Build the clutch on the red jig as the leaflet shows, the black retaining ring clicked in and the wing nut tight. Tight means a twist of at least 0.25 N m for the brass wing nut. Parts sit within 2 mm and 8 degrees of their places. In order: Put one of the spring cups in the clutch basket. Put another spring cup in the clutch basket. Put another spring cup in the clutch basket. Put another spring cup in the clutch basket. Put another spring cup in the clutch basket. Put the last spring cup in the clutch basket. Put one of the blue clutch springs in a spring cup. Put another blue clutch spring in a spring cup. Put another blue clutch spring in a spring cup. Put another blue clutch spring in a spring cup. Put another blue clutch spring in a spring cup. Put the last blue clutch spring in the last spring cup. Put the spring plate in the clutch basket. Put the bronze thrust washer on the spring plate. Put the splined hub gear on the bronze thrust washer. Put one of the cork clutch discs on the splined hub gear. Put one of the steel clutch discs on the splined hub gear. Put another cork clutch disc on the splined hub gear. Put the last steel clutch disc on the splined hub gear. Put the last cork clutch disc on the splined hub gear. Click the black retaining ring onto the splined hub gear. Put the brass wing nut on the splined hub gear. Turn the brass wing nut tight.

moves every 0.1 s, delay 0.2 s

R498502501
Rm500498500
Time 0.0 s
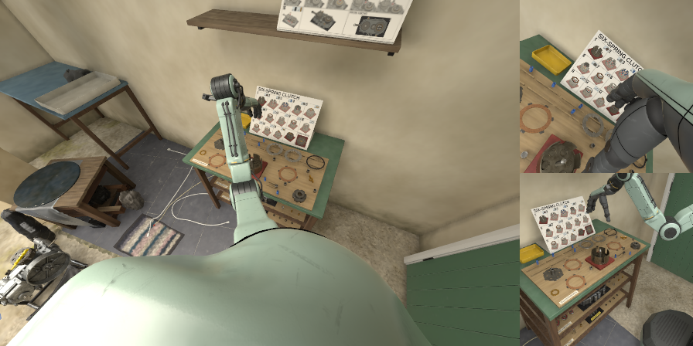C554 R481626407502600501542498591115t519487648i527625649m505626650r484626645e476633324

Ri497500500m500477498r500488501
Ri495500500m501448482r500451492
Ri493500499m502436455r501430465
Rm502455450r503442438
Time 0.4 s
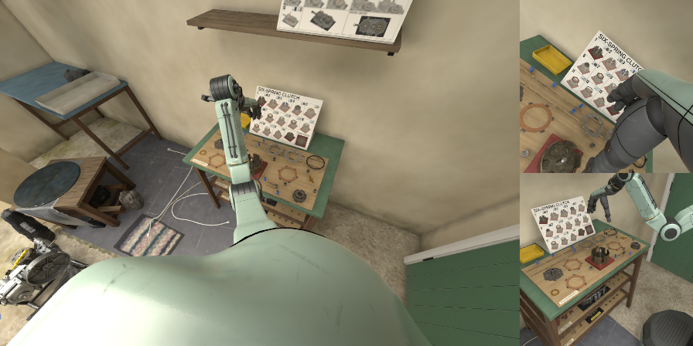C554 R481626407501600501542498591111t519487648i526625649m505610649r484617646e476633324

Rm502481466r502474446
Rm501496487
Rm500499493r501500492
Ri500501500m500500494r500500498
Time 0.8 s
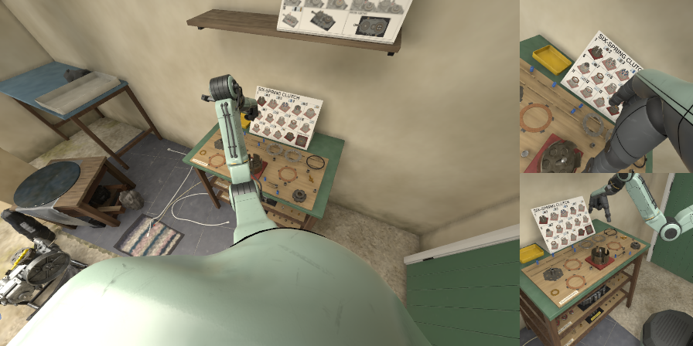C554 R481626407501600501542498591081t520487647i520621650m508553596r486548584e476633324

R506505501500498500500t500503501i500497500
R516510494500495500500t500507501i500493500
R528514487500492500500t500510501i500491500
R537517481500489500500t500511500i500491500
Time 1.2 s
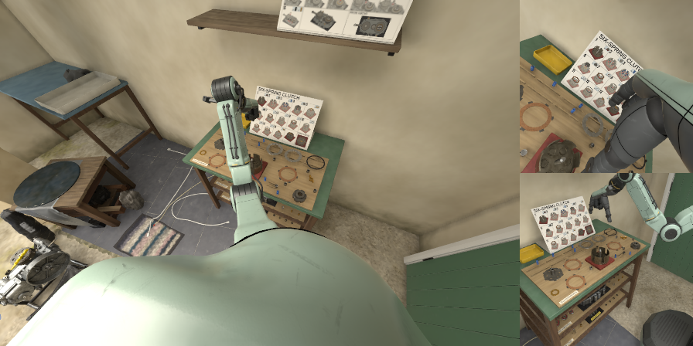C554 R483627406502600502540498592078t520489648i520618650m508553590r487549580e477634323

R542520478500487500500t500510500i500490500
R543521477500485500500t500510500i500490500
R544521476500484500500t500510500i500489500
R543521476500483500500t500511500i500490500
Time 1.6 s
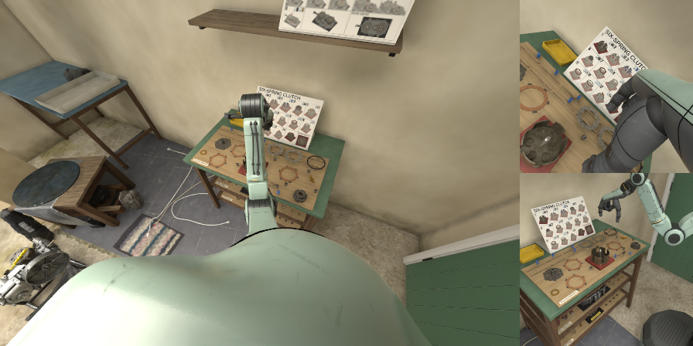C554 R501634396503600503522496597057t520502649i520605650m508553590r487549580e490644315

R542520476500483500500t500511500i500489500
R541520477500483500500t500510500i500489500
R539520477500483500500t500510500i500489500
R537520476500482500500t499510500i500489500
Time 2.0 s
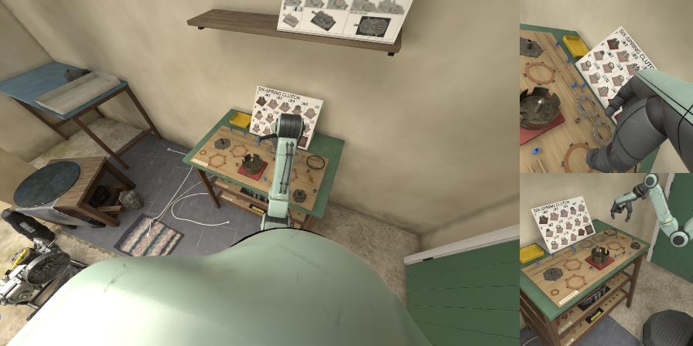C554 R518642384503600506495495600037t520516649i520592650m508553590r487549580e501652302

R535520475500483500500t500510500i500495500
R534520476500484500500t500510500i500495500
R536520476500485500500t501503499i501494499r500500499
R540520477500486500500t501516495i503478494m500500497r500500497
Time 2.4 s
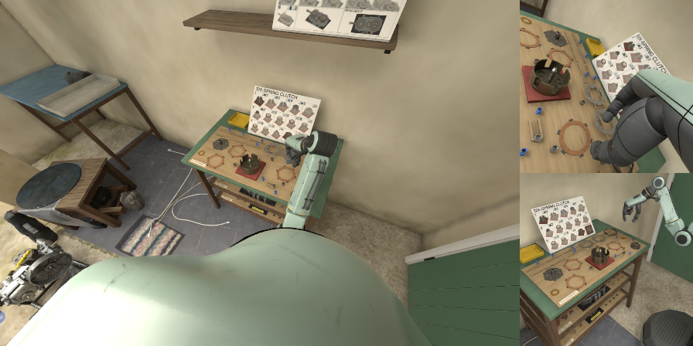C554 R532650371501600508468493595020t519528649i520581650m508552590r487549580e507656291

R537519481500489500500t500501500i500499500m500500501r500499500
R529517485500492500500t499500501m500500501r500500501
R517512492499495500500t500499501i499504501m500500501r500500501
R504505499t501515496i502485495m500500496r500501497
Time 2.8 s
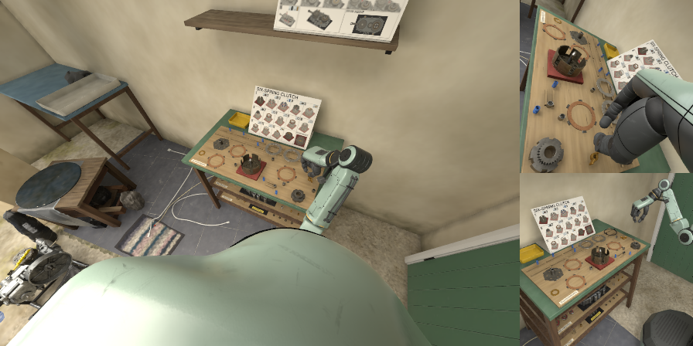C554 R548656361499599510451491587002t520539646i522567647m508552588r487548578e516657285

Rt500500501i500503501m500500499r500500501
Rm500500501r500500501
Ri498511503
hold
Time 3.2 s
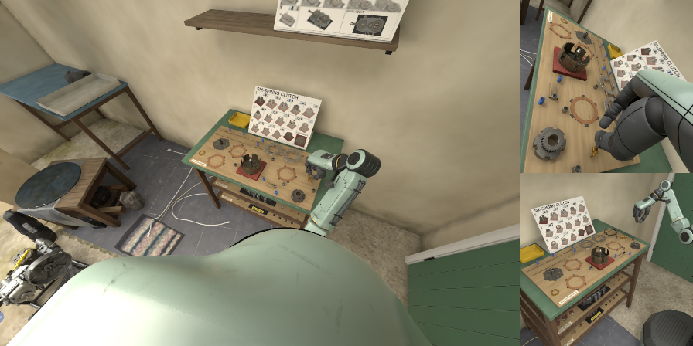C554 R553658358499599510448491585000t520543646i522566647m508553587r487549578e519657283

Rt500499500
R498504504
R498506506
R498505505
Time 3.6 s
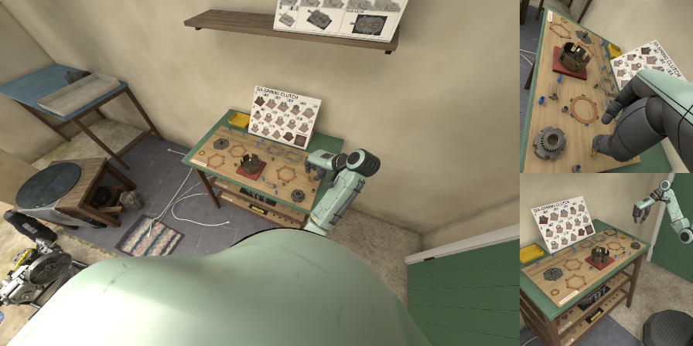C554 R553658358499600510448491585011t519535649i521577650m508553589r487548580e518657283

hold
hold
hold
hold
hold
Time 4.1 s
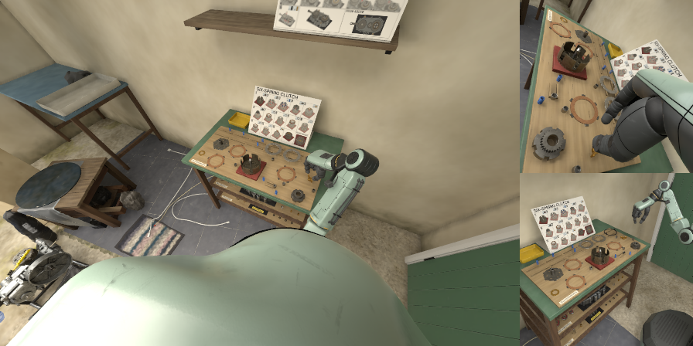C554 R552659359499600510448491585011t519535649i521577650m508553589r487548580e518657284

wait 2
B500500501
B500500504
B500500510
B500500516
B500500522
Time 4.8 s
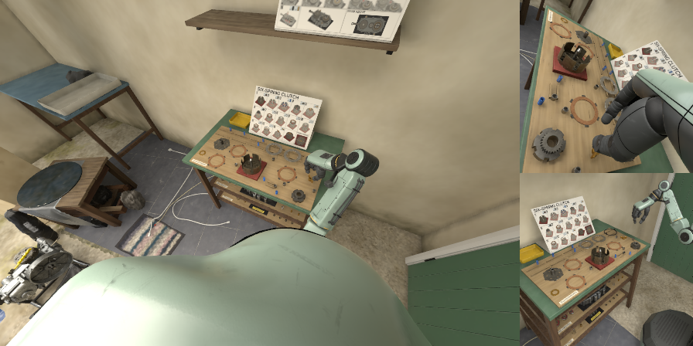C554 R552659359499600510448491585011t519535649i521577650m508553589r487548580e518657283

R498503504 B500500528
B500500533
B500500537
R498503503 B500500542
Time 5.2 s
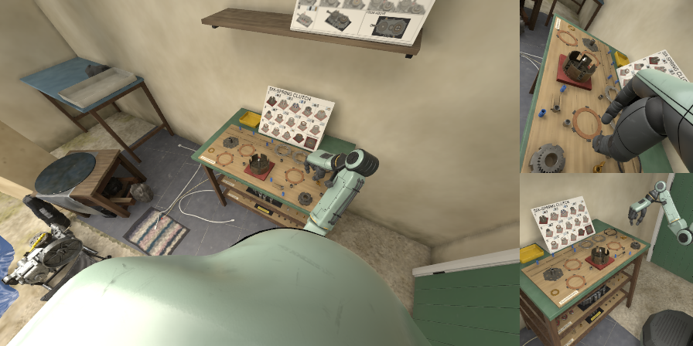C554 R552659359499600510448491585011t519535649i521577650m508553589r487548580e518657283

B500500546
B500500551
B500500555
B500500557
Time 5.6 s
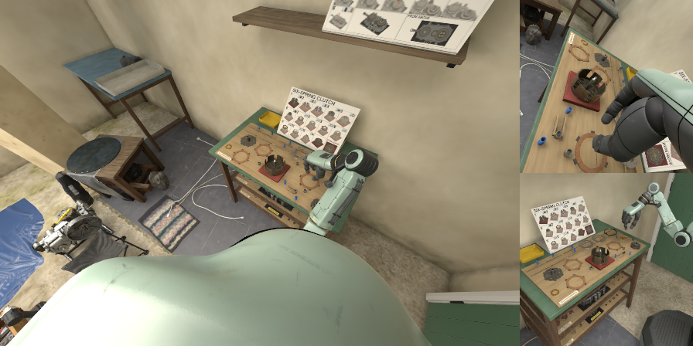C554 R552659359499600510448491585011t519535649i521577650m508553589r487548580e518657284

R498502503 B500500560
R498502503 B501500562
B502500563
B502500564
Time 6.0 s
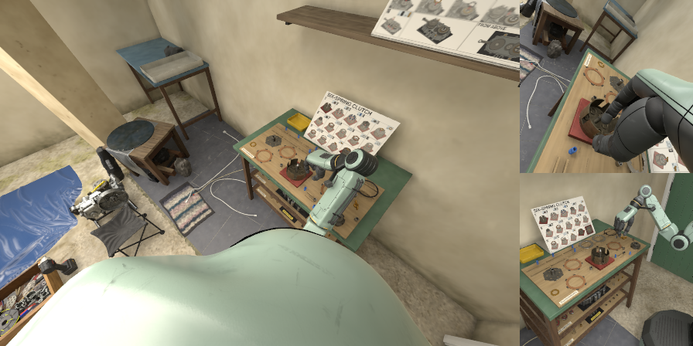C554 R552659359499600510448491585011t519535649i521577650m508553589r487548580e518657283

B501500567
B499500569
B499500569
B499500568
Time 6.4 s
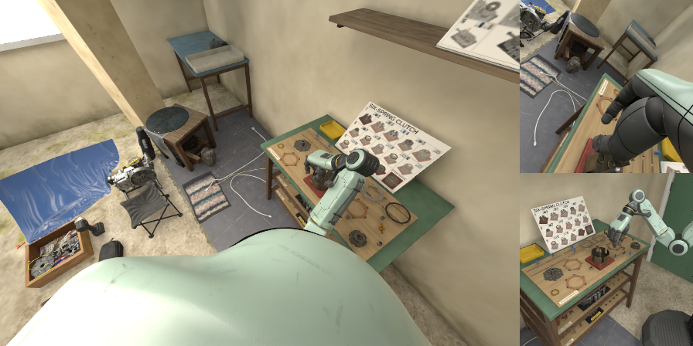C554 R554659359499600510448491585011t519535649i521577650m508553589r487548580e522657283

B499500567
B500500566
B500500563
B500500560
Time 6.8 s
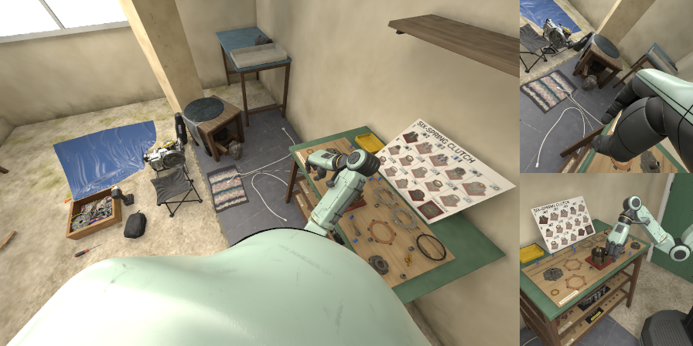C554 R554659359499600510448491585011t519535649i521577650m508553589r487548580e522656283

B500500557
B500500555
B503500558
B503500553
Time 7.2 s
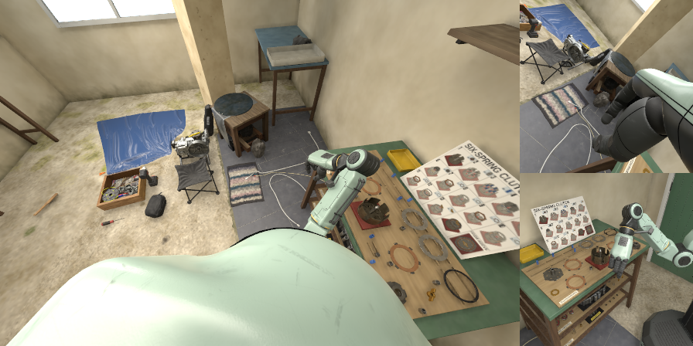C554 R554659359499600509448492585011t519535649i521577650m508553589r487548580e522656283

B501500544
B500500537
R523506494 B499499532
B498500526
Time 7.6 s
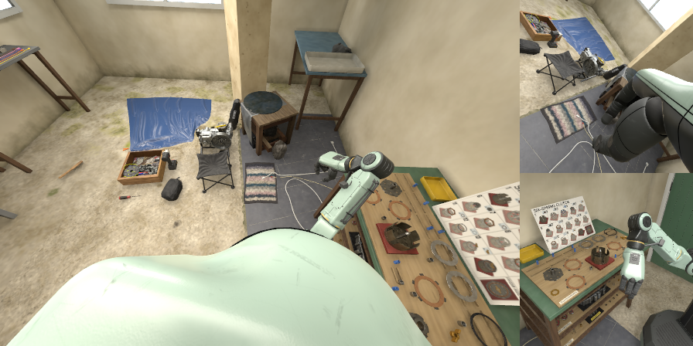C554 R576660358501600508447493585011t519535649i521577650m508553589r487548580e553654281

B498500520
B499500515
R493505511 B500500509
B500500504
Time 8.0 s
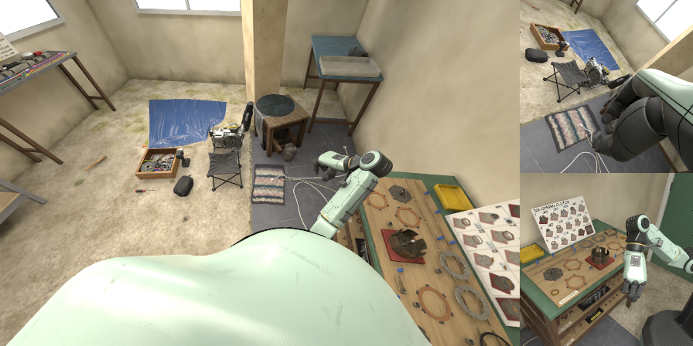C553 R570660363498599510448490585011t519535649i521577650m508553589r487548580e541655292

B505500501
B514500499
B526500500
B536500502
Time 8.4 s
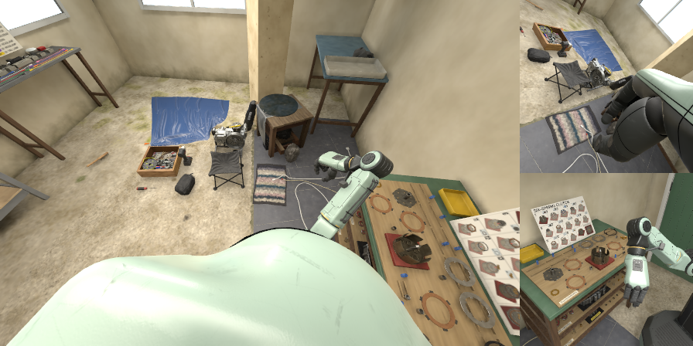C553 R572659362499600510448491585011t519535649i521577650m508553589r487548580e544654290

B544500502
B550500501
B555500501
B556500501
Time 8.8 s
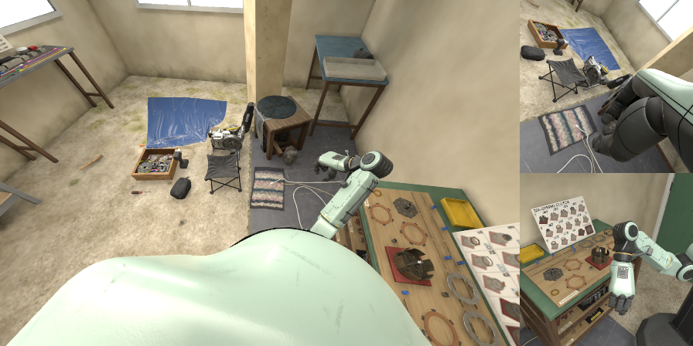C553 R573660361499600509448492585011t519535649i521577650m508553589r487548580e545654285

B555500501
B552500501
B547500500
B541500504
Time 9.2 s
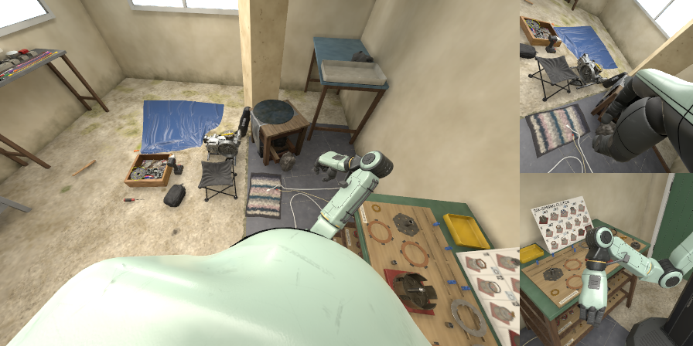C553 R573660361499600509448492585011t519535649i521577650m508553589r487548580e546654287

B532500503
B520500501
B508500499
B500500496
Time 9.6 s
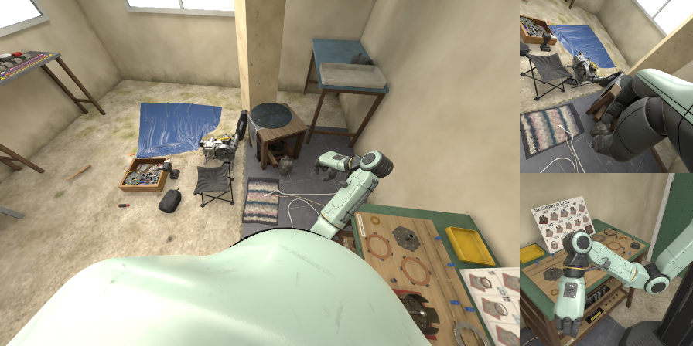C553 R572660361499600509448492585011t519535649i521577650m508553589r487548580e545654287

B498500490
B498500484
B499500479
R504503504 B500500474
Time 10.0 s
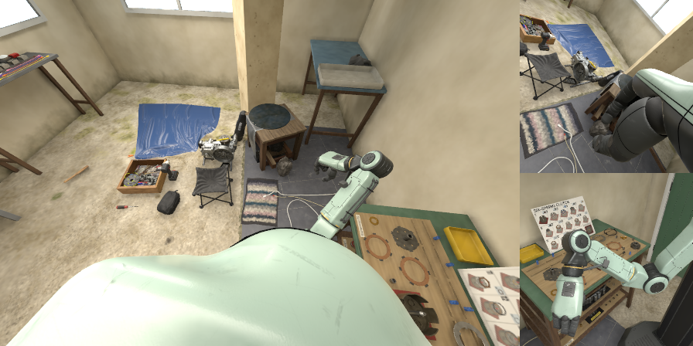C553 R573660362499600509448492585011t519535649i521577650m508553589r487548580e546654289

B500500469
B500500464
R502501501 B500500460
B500500455
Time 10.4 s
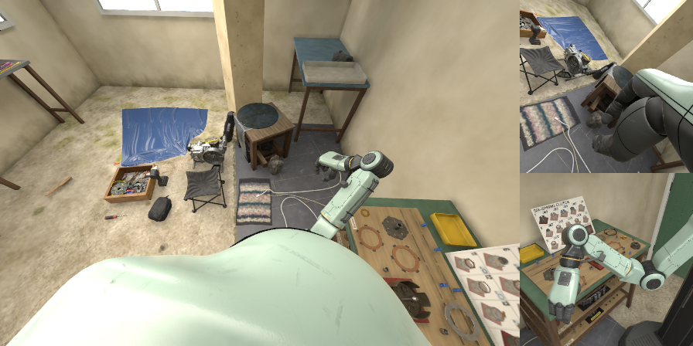C553 R573660361499600509448492585011t519535649i521577650m508553589r487548580e545654288

B500500451
B500500448
B501500446
B502500444
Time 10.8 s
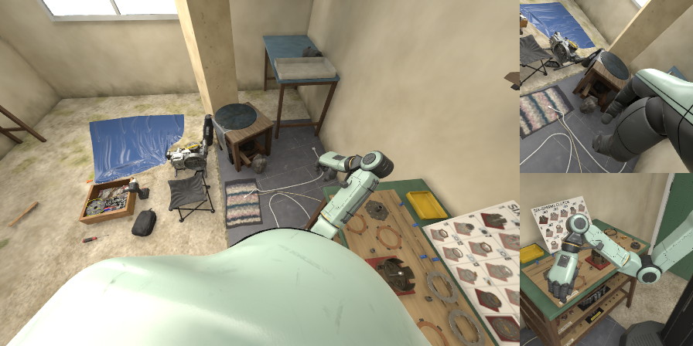C553 R573660361499600509448492585011t519535649i521577650m508553589r487548580e545654288

B503499440
R503503504500501500500 B502499433
B501498431
R503501501 B500497431
